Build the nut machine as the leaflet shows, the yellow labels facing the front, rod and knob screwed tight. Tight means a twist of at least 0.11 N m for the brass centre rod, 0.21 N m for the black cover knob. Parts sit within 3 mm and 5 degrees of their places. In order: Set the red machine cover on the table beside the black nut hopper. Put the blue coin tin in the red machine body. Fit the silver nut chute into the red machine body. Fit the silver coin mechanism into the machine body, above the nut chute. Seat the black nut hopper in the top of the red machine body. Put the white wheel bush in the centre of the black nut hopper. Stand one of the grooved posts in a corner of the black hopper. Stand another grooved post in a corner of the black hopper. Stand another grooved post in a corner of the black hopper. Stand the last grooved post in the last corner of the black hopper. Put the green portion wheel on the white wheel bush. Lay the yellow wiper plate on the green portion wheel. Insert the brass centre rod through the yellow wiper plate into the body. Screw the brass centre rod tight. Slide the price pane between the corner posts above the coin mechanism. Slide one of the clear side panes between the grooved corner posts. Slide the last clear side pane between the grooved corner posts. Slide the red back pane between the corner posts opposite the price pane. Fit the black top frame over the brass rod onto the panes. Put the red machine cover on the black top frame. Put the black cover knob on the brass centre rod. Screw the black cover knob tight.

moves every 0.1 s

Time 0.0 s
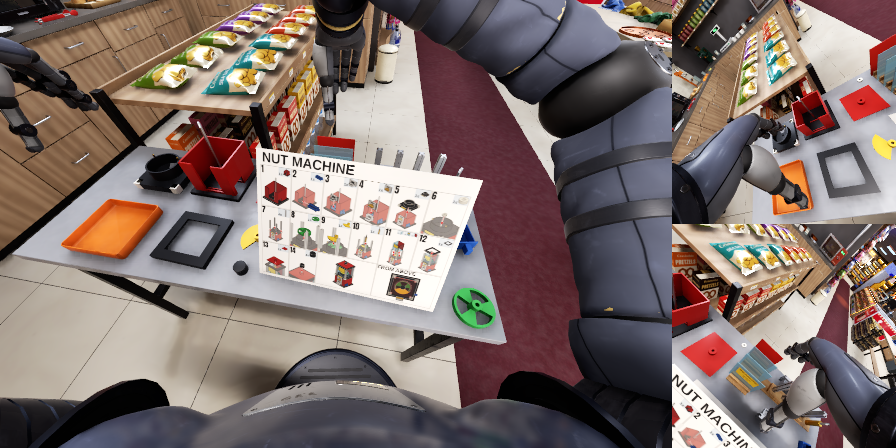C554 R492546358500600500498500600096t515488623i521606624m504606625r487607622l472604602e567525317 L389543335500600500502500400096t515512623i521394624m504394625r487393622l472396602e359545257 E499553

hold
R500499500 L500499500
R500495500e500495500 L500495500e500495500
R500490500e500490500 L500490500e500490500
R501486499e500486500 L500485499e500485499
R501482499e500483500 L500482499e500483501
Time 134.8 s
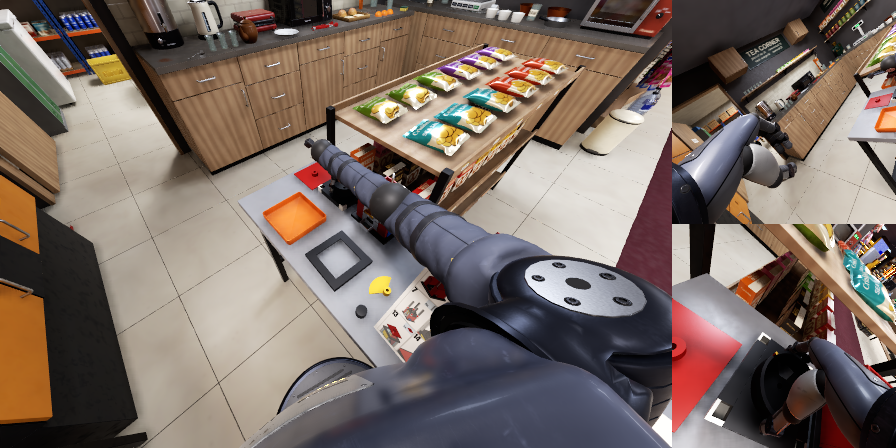C552 R502646419500600500576500565096t515487622i521605624m504601625r488599621l472606602e525586333 L366562282498582557502557418020t515471625i524436625m506435625r490460566l478461560e381545157 E473552

Rt501526504i499485504m500492501
Rm500491501 L500500500
Rt500522503
Ri499483504
L500500501
hold
R500497500
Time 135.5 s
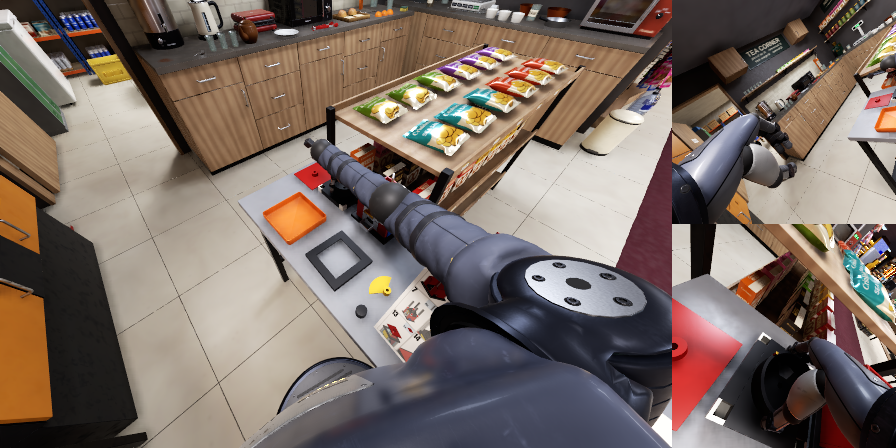C552 R501646419500600500576500565096t515490623i521604625m503601626r488600621l472604602e524586334 L366562282498582557502557418020t515471625i524436625m506435625r490460566l478461560e381545157 E473552

R501490500
R501487501m501489500r500495501
hold
R499493499
hold
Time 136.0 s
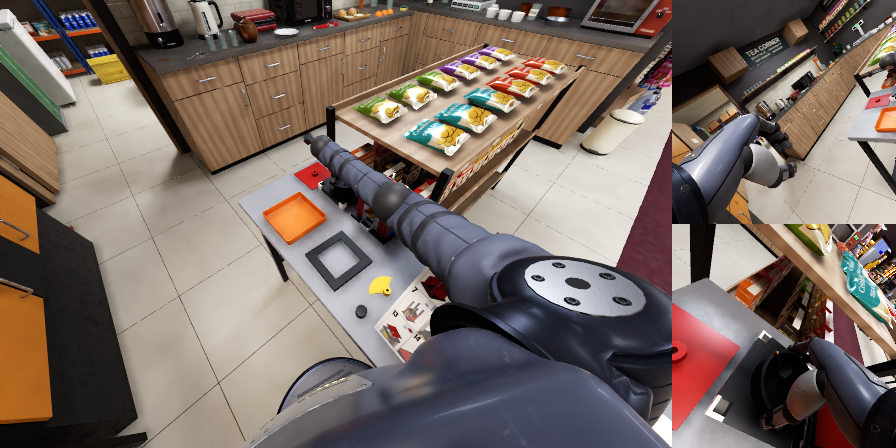C553 R502643418500600500576500565096t516491623i521605624m504602626r488599622l472604602e526586334 L366562282498582557502557418020t515471625i524436625m506435625r490460566l478461560e381545157 E473552

R500497500
Rt497521502
hold
hold
hold
R500495500 L500498499
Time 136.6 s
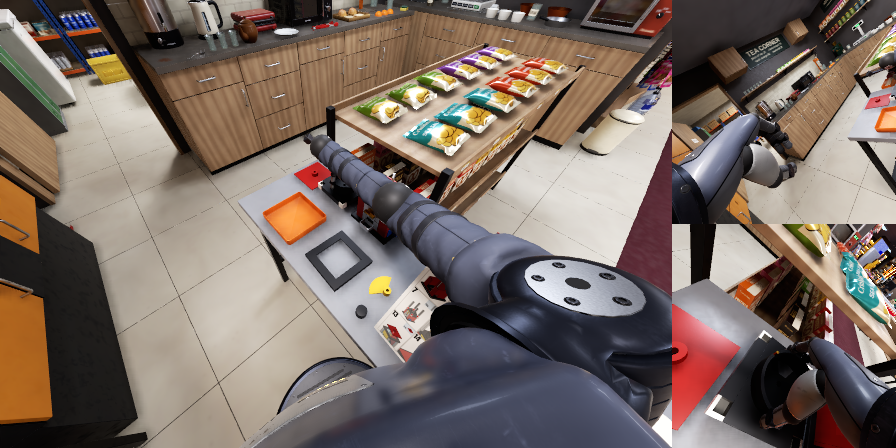C553 R502643418500600500576500565096t516491623i521606624m504603626r488599622l472604602e526586333 L366562282498582557502557418020t515471625i524436625m506435625r490460566l478461560e381545157 E473552

R500489500t496520502i500483504e501490501 L500492499e500492500
R500482500e500481501 L500484499e500483500
R500475499e501478501 L501477499e500479500
R500473498e502479501 L501475499e500479500
R500475499e501479500 L500476499e500480500
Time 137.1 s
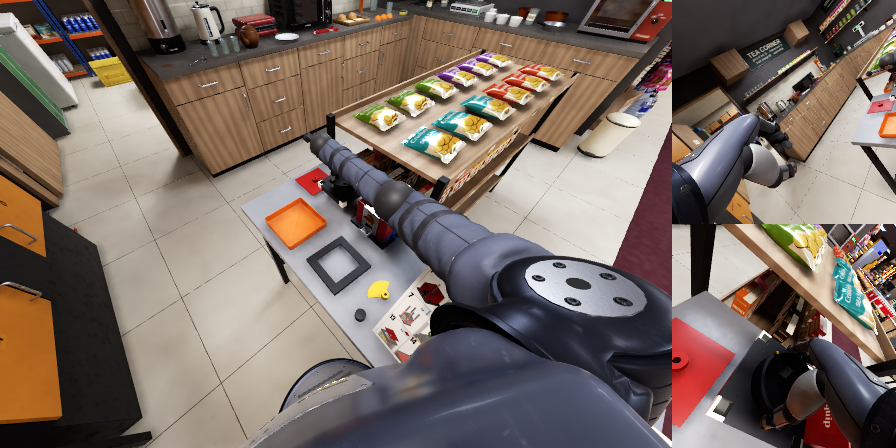C553 R501641418500600500576500565096t515491623i521605624m504603626r488600622l472604602e527587334 L366561282498582557502557418020t515471625i524436625m506435625r490460566l478461560e380546157 E473552

R500477500e500479500 L500479499e500479500
R500478500e500479500 L500480499e500479500
R500478500e500479500 L500480499e500480500
R501479499e500480500 L500481499e500481500
R500483499t496520502i500483504e499480499 L500485499e500480500
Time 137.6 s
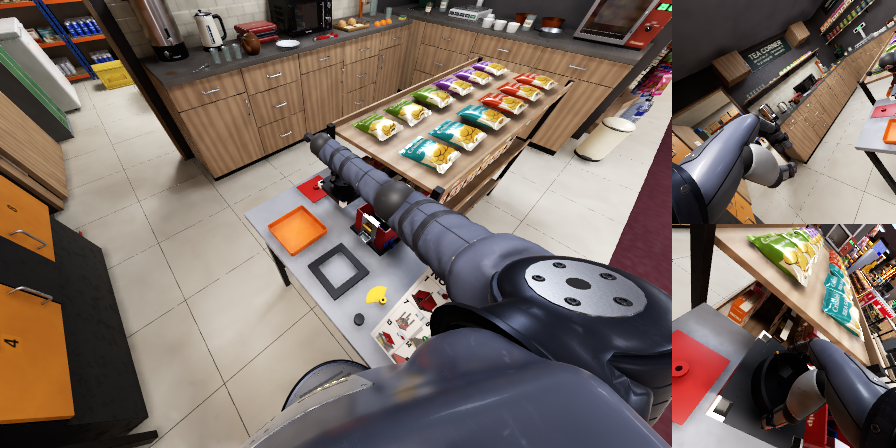C553 R502642418500600500576500565096t515491623i521605624m504603626r488600622l472604602e527587334 L366561282498582557502557418020t515471625i524436625m506435625r490460566l478461560e380547157 E473552

R500490499e498486500 L501491499e501485499
hold
hold
hold
hold
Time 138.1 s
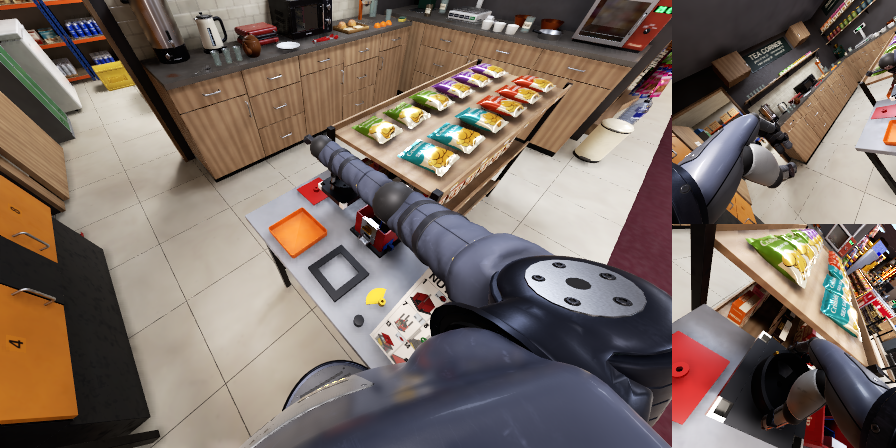C553 R502643418500600500576500565096t514491623i521605624m504603626r488600622l472604602e526586334 L367562282498582557502557418020t515471625i524436625m506435625r490460566l478461560e381545156 E473552

R500487500500497500500 L500499499
R500476500500492500500
R501470500500484501500
R501468499500476500500
R501466499500471500500t497519502
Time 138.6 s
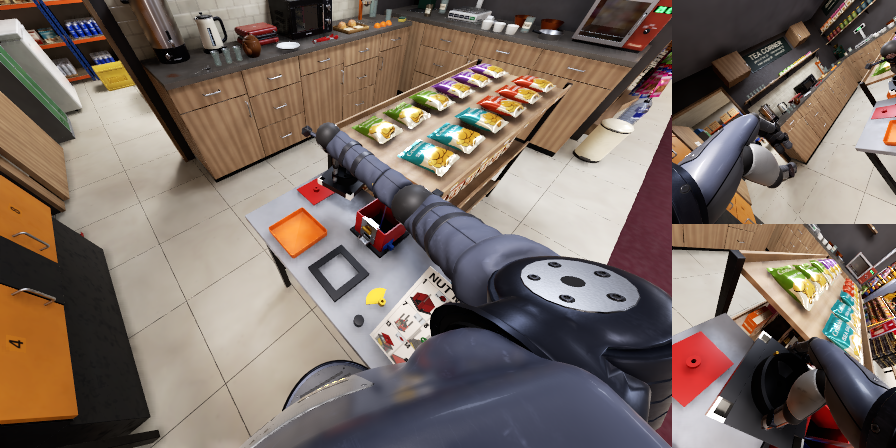C553 R501630418500600500554500584096t514491623i521605624m504603626r488600622l472604602e537588334 L366562282498582557502557418020t515471625i524436625m506435625r490460566l478461560e381545157 E473552

R501465499500469500500
R502466498500468500500
R503468496500468500500
R506471494500468500500
R509474491500468501500t498518502e534491499
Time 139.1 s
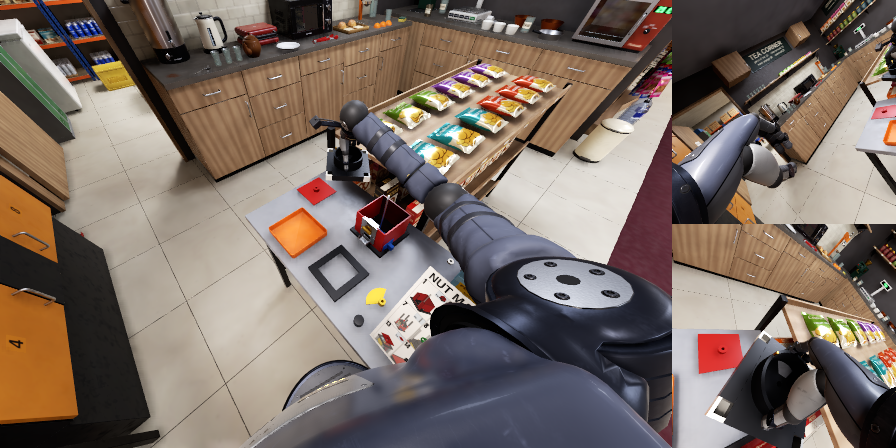C553 R504614416500600500496500600096t514491623i521605624m504603626r488600622l472604602e555587334 L366562282498582557502557418020t515471625i524436625m506435625r490460566l478461560e381545157 E473552

R512477489499468501500e535490497
R514480486499468500500
R516484484500468501500
R517489483500468501500
R518492483500468501500
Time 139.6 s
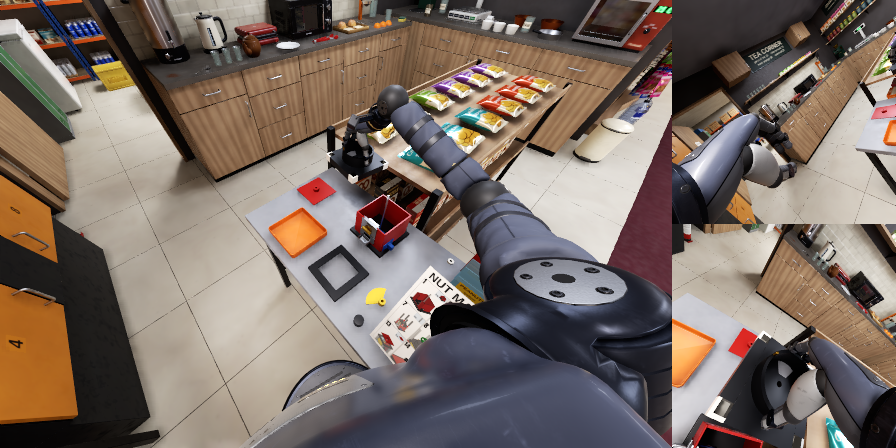C553 R512606408501600500439500579096t514491623i521605624m504603626r488600622l472604602e573583331 L366562282498582557502557418020t515471625i524436625m506435625r490460566l478461560e381545157 E473552

R519493483499468501500
R519493483499468500500
R519493482499468500500
R519493481499468501500
R519493481499468501500
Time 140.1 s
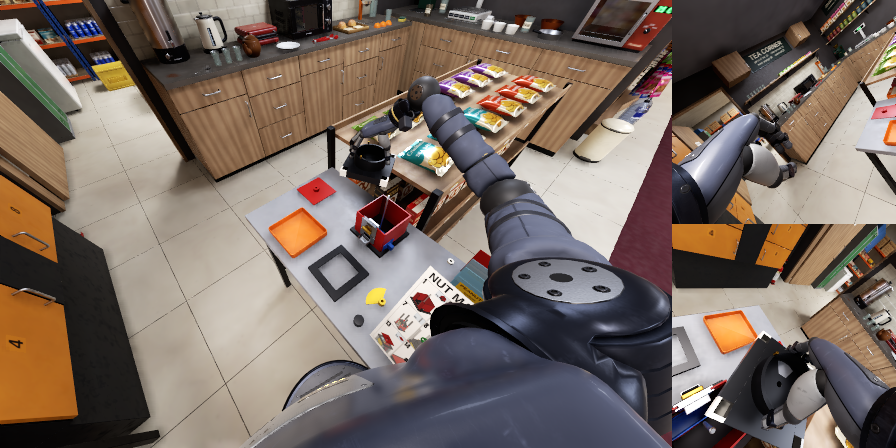C553 R522603399500600500404500529096t514491623i521605624m504603626r488600622l472604602e581579328 L366562282498582557502557418020t515471625i524436625m506435625r490460566l478461560e381545157 E473552

R519493481499468500500t499517502m499487500r501494501
R520493481499469500500
R521493480499469501500
R522494478499468500500
R523497477499468500500
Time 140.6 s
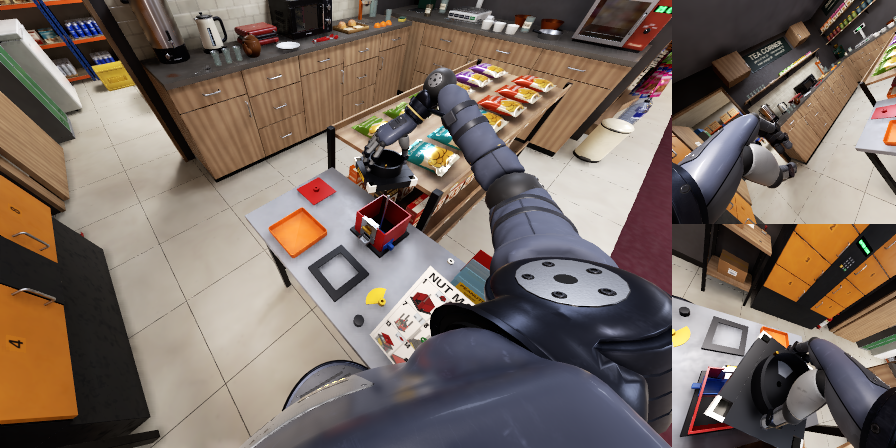C553 R533601388500600501405501469096t516491623i521605624m504602626r488599622l472604602e582576329 L366562282498582557502557418020t515471625i524436625m506435625r490460566l478461560e381545157 E473552

R523502477499469500500e508488500
R516515483499474500500e508488500
R509526491499480500500e501495501
R504527497499489500500
R501521499
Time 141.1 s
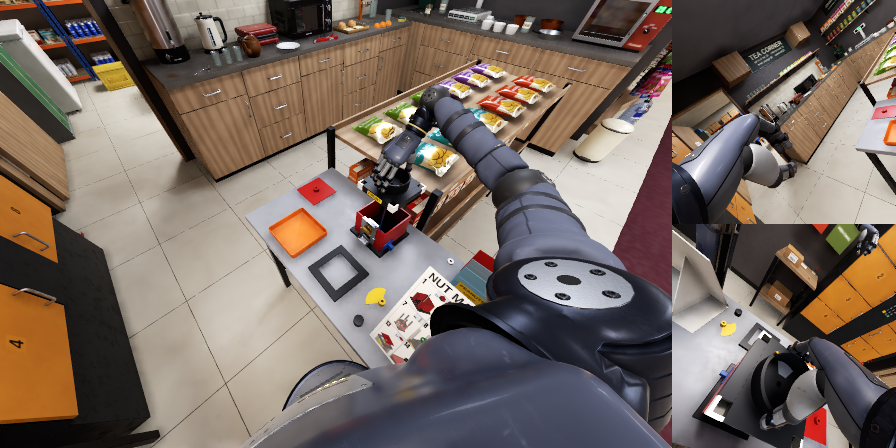C553 R539612382500600500423500437096t516491623i521605624m504602626r488599622l472604602e584573329 L366562282498582557502557418020t515471625i524436625m506435625r490460566l478461560e381545157 E473552

R500511499
hold
R500498499
Rt496517502i500482504m500488500r500494501
hold
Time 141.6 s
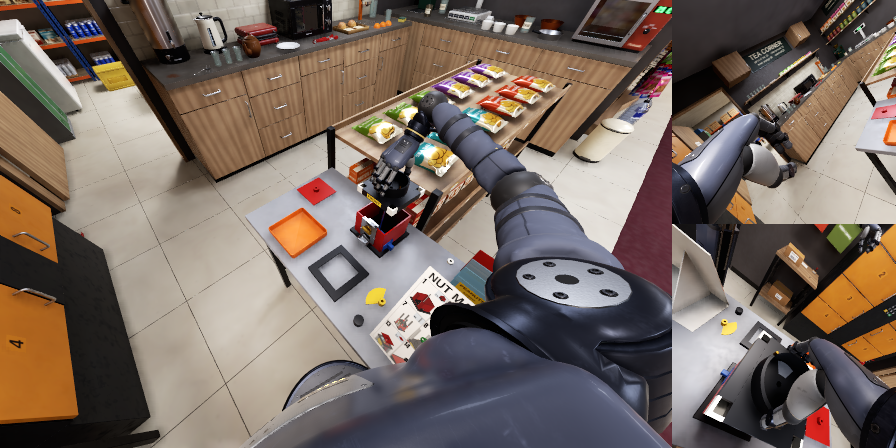C553 R539614382500600500422500437096t516490623i521605624m504602626r488599622l472604602e584575329 L366562282498582557502557418020t515471625i524436625m506435625r490460566l478461560e381545157 E473552

hold
R500498498503499500500
R500497497506498500500
R500497497
R500498498
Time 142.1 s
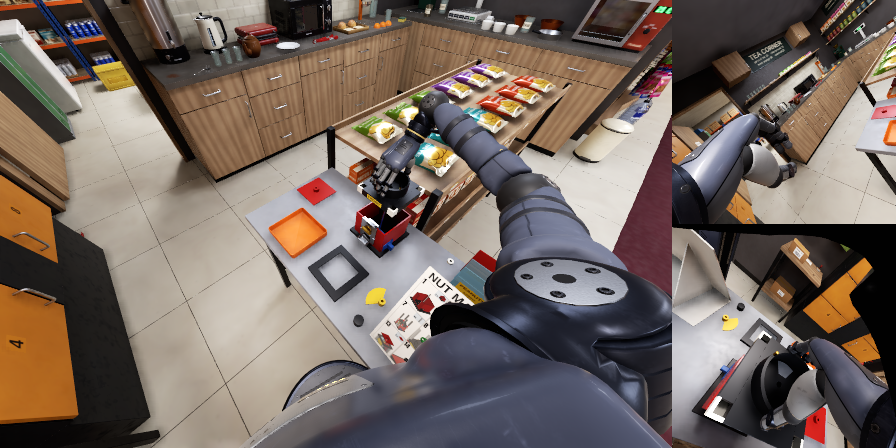C552 R539614381500600505423503436096t515490623i521604624m504602626r488599622l472604602e586575327 L366562282498582557502557418020t515471625i524436625m506435625r490460566l478461560e380545157 E473552

R499503499
R499508500
R500510500
R500508499
R500504499501500501500
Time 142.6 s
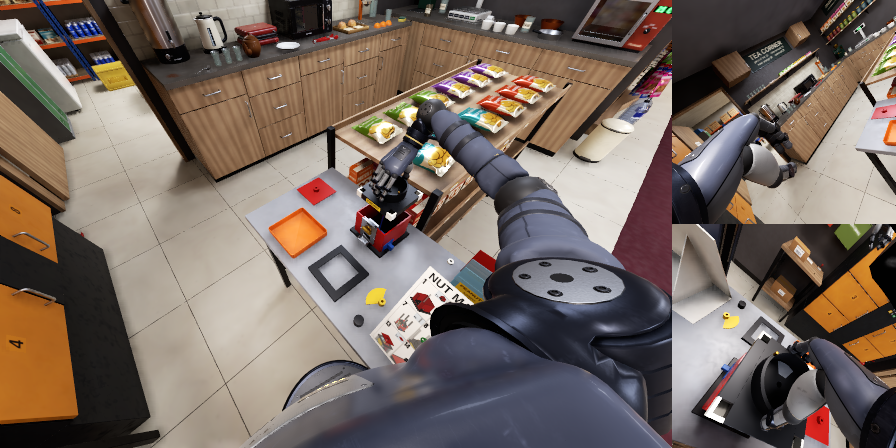C553 R539619381500600505423503436096t515490623i521604624m504602626r488599622l472604602e586576327 L366562282498582557502557418020t515471625i524436625m506435625r490460566l478461560e381545157 E473552

hold
hold
hold
R500507499
R500516499
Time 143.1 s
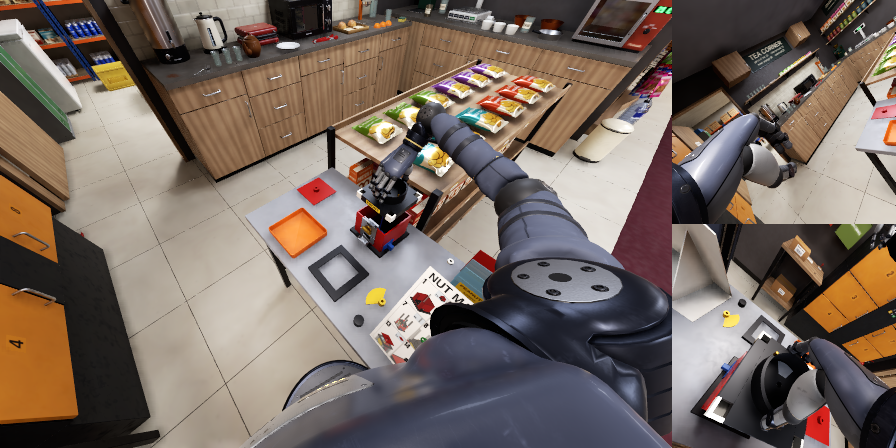C553 R539622381499600505423503436096t515490623i521604625m504602626r488599622l472604602e586577326 L366562282498582557502557418020t515471625i524436625m506435625r490460566l478461560e381545157 E473552

R500523499500501500500
R500526500
R500527500
R500526499
R500522499
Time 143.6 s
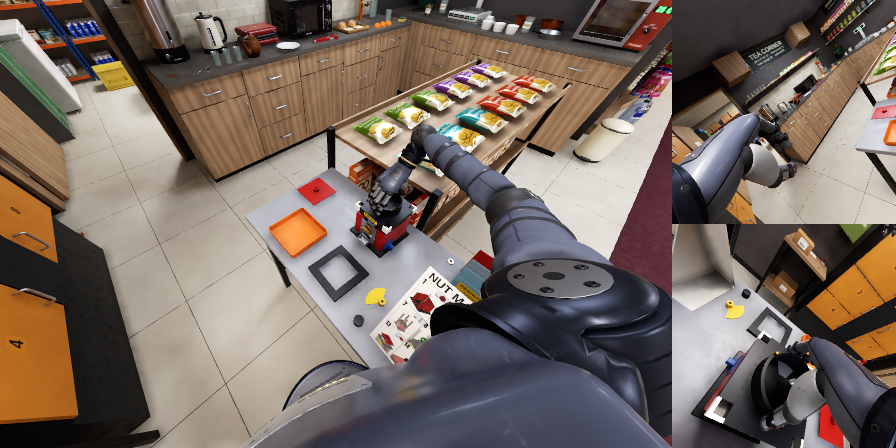C553 R539637381499600505423503437096t515490623i521604625m504602626r488599622l472604602e584582325 L366562282498582557502557418020t515471625i524436625m506435625r490460566l478461560e381545157 E473552

R500516499
R500508499
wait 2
R500499499t499513502i499487503m501491500r500496501
Rt500504501i500496501m500497500r500499500
R500499500t500499500i500501500m500501500r500501500l500501499
